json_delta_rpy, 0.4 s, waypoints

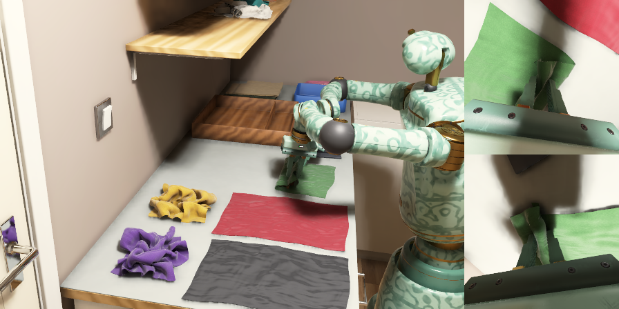R 510 -77 24, 37 10 -92, -93 9 -36, 20. L 525 73 41, 12 4 -99, 97 21 13, 20. Base. Camera 466 1579 740, 16 -91 -39, -98 -19 3

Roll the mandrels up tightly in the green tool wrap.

{"right": {"position": {"x": 0.0, "y": 0.1, "z": 0.0}, "grip": 0.12}, "left": {"position": {"x": 7.3, "y": -1.0, "z": -4.0}, "rotation": {"roll": -1.2, "pitch": 5.2, "yaw": 12.5}, "grip": 0.16}, "base": {"forward": -0.1, "left": -0.1, "turn_left": 0.0}}
